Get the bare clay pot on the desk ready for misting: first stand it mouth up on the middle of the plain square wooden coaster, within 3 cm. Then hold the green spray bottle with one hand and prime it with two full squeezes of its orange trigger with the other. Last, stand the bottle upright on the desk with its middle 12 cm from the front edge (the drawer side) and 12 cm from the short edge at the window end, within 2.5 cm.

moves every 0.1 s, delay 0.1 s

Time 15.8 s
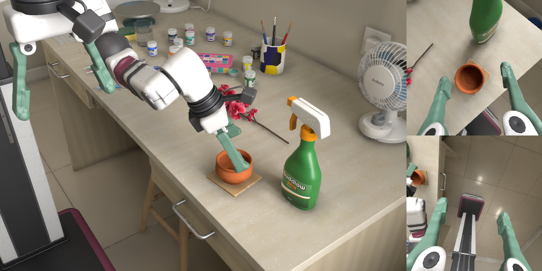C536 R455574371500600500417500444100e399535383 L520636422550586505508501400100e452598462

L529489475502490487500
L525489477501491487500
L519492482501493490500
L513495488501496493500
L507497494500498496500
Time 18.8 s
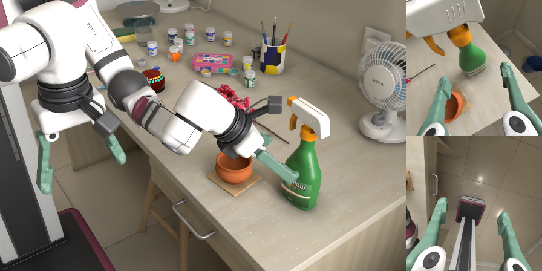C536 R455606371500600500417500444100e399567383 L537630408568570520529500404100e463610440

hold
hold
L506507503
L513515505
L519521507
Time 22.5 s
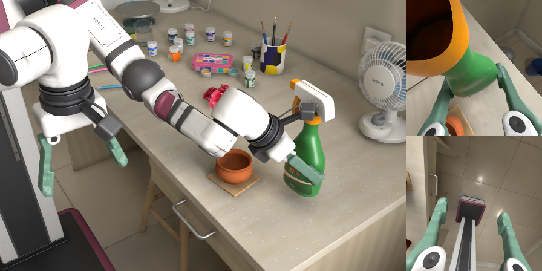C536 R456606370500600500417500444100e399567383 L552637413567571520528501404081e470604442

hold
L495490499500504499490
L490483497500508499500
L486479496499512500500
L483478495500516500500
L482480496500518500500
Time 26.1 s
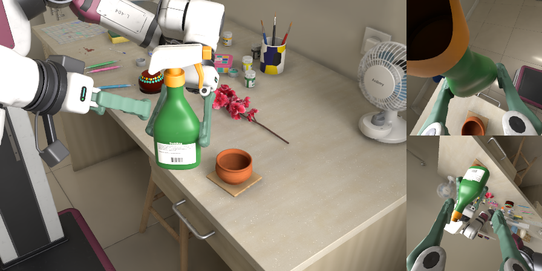C536 R471585387555557561419522554078e391579376 L488609398474571434407500537081e484604484

R499486500514506501500 L481493498500518500500
R499487499513505501500 L483493498500517500500
R499489499511504500500 L485494498500515501500
R499491500509503500500 L487495499500512501500
R499493500507503501500 L490496499499509500500
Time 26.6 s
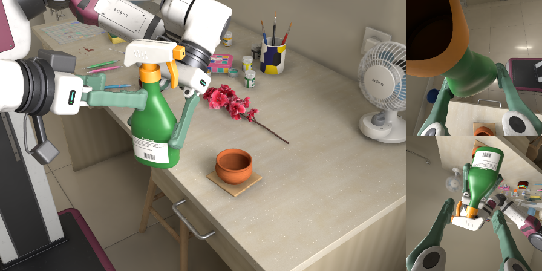C536 R471578386562542567425505566078e390581375 L478607396453571447425500566081e485602475

R499496500 L495497500
R499499501501500500500 L498497501500501500500
R499499501
hold
hold
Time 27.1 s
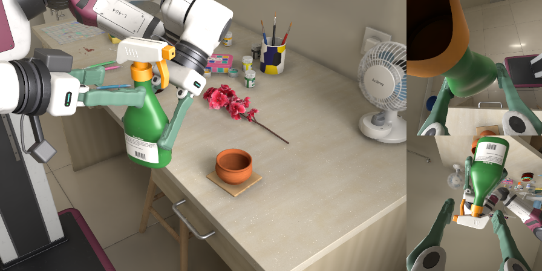C536 R470576386563538568427500568078e389582375 L475606396449570451430500572081e485602472

hold
R498499501 L500499500
hold
hold
L499499501
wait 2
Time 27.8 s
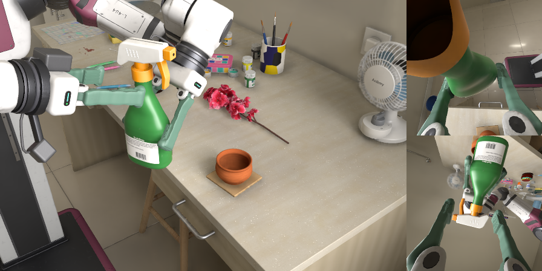C536 R470576386563538568427500568078e389582375 L476606396449570450430500572081e485602472

R504503506
R510508511
R514512515
R517512518
R515510518
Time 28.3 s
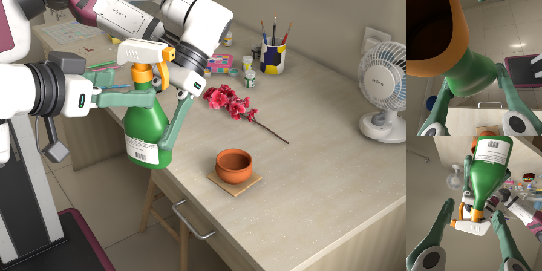C536 R474580390563538568427500568078e391583378 L475606396449570450430500572081e485602472

R512506516
R509502514501501500500
R506500512
R503500507
R500499502
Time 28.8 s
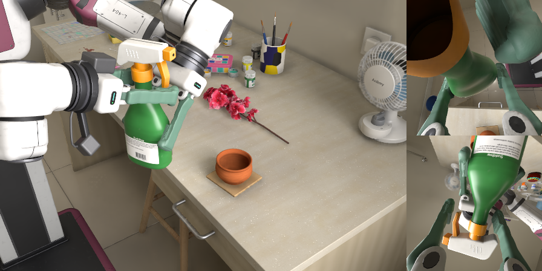C536 R481583398563537568427499568078e395583383 L476606396449570450430500572081e485602472

hold
R499499500500500499460
R499499500500500499460
R499499501500500500460
hold
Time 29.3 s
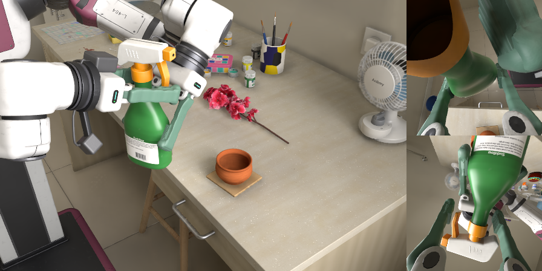C536 R482583399564537568427500568078e395583383 L476606396449570450430500572081e485602472

R499500501500499500460
R498500501500499500463 L500498500
hold
hold
hold
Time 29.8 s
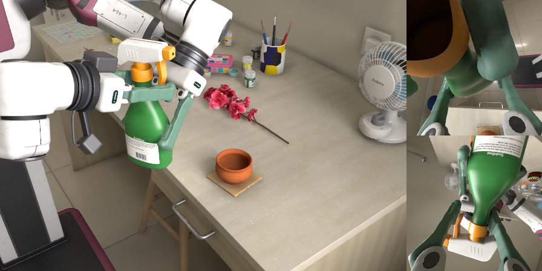C536 R481583399563537568427499568051e395583383 L476606396450570449430501571081e485602473

R500499501
R500499501499499499529
hold
hold
hold
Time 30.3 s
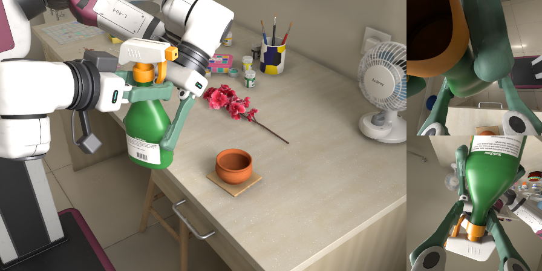C536 R482583399563537568427499569044e395583383 L476606396449570449429500571081e485602473

R499499501
hold
hold
hold
hold
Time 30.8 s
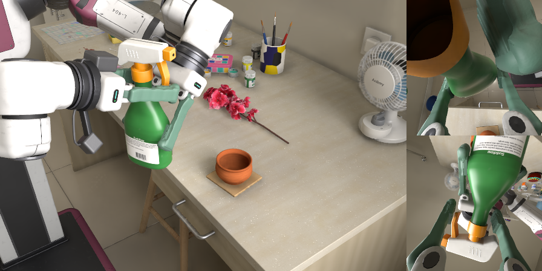C536 R482583399563537568427499568073e395583384 L476606396449570450430500572081e485602472

R499499500500500500460
R499499500500500500460
R499500500500500500460
hold
hold
R499499501500500500463
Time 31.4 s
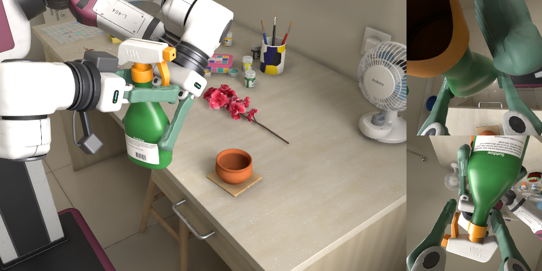C536 R482583399563537568427499568069e395583383 L476606396449570450430500572081e485602472

R498499502
hold
hold
hold
hold
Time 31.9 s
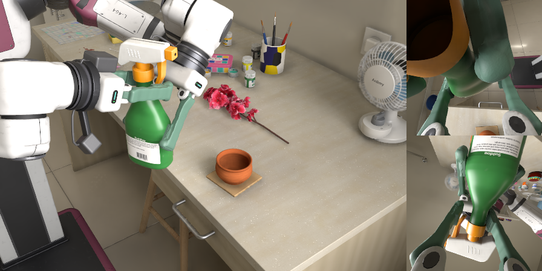C536 R482583399564537568428498569044e395583383 L476606396450570449429500570081e485602473

hold
R499499501499499499539
hold
hold
hold
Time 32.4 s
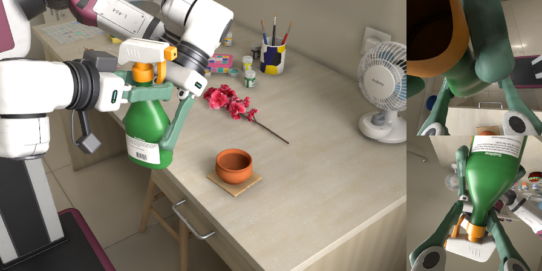C536 R482583399564538567428499569050e395584384 L476606396449570450430501572081e485602473

hold
hold
hold
hold
hold
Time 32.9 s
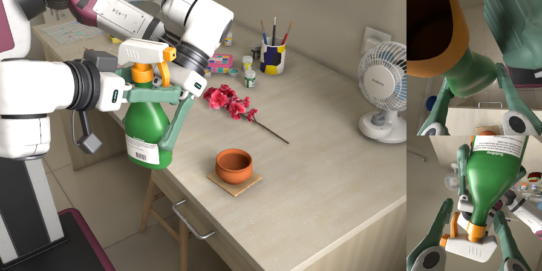C536 R482583399563537568427500568082e395583383 L476606396449570451430500572081e485602472

hold
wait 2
R493499491
R485498480
R477492472
R473487469 L500499500
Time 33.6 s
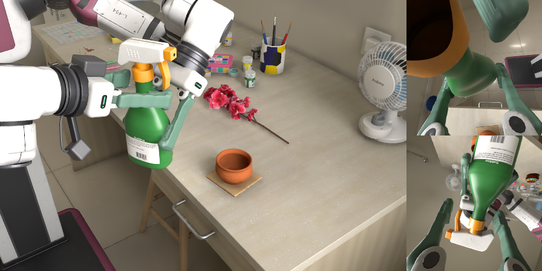C536 R477582393563538568427500568082e393584381 L476606396449570450430500572081e485602472

R476487474 L509502502500496500500
R483491484 L521505503500492500500
R492495494 L534510505500488500500
R499498499 L544514506500485499500
L547515506500483499500
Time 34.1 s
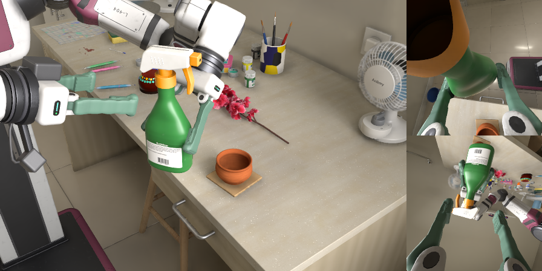C536 R468577383563537568427500568082e387583374 L487610397456570444421500561081e486601476

L547515505500482499500
L547515505500482499500
L548515506500482499500
L548516507500482499500
L547517506500483499500
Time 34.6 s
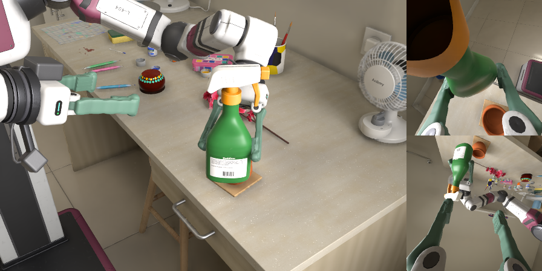C536 R468577383563537568427500568082e388583374 L511619399475570434406500535081e486600481

L544520505500484499500
L539525505500486499500
L530532504500491499500
L521536503500496499500
L512531502
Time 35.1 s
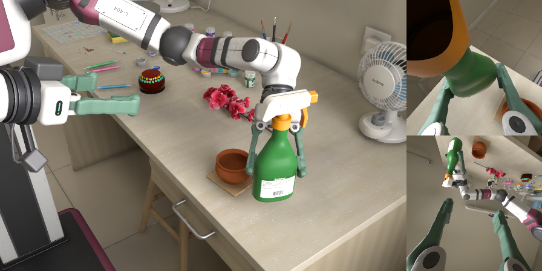C536 R468578383563538568427500568082e388583374 L535636402493570429400500509081e486600475

L506522501500499499500
L502513500
L500508500
L499503500
hold
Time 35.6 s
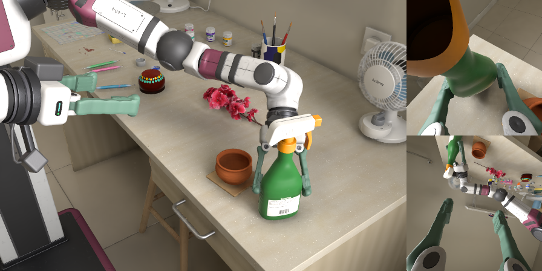C536 R468577383563537568427500568082e388583374 L538646402495571429400501508081e485600468

hold
hold
L499500500500500500519
hold
hold
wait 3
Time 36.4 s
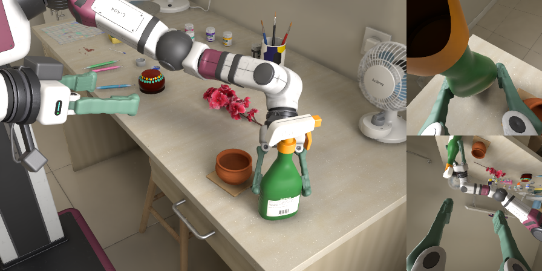C536 R468577383563537568427500568082e388583374 L538646402495571429400501508084e485600468

hold
hold
L500497504
L500491509
L501483516
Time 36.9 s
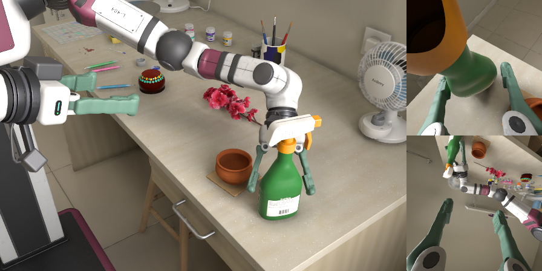C536 R468577383563537568427500568082e388583374 L538646402495571429400501508100e485600469

L502476524
L502473528
L501473527
L500477522
L500484516
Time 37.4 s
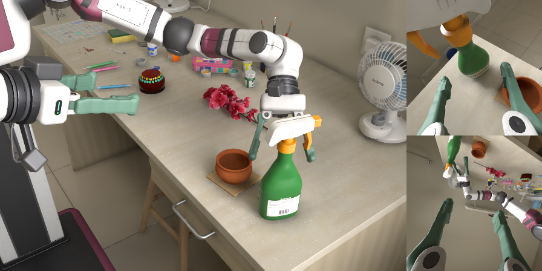C536 R468577383563537568427500568082e388583374 L539633415495571430400501508100e488598485

L500491509
L500496503
R500500500
hold
hold
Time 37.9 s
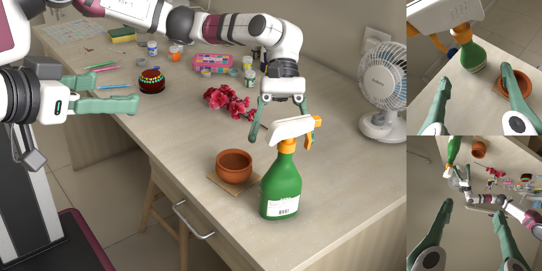C536 R468577383563537568427500568082e388583374 L539629420495571429400501508100e489594491

hold
L500500500
hold
hold
hold
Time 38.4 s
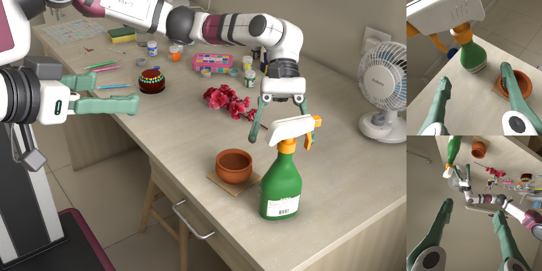C536 R468577383563537568427500568082e388583374 L539629419495571429400501508100e489594490

hold
hold
hold
hold
hold
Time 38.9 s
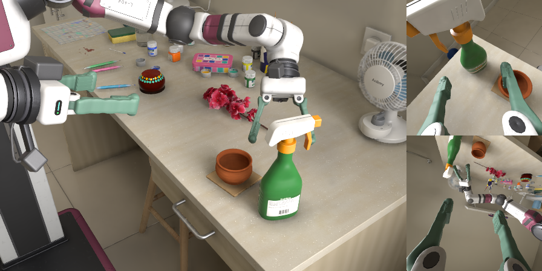C536 R468577383563537568427500568082e388583374 L539629419495571429400501508100e489594490

done
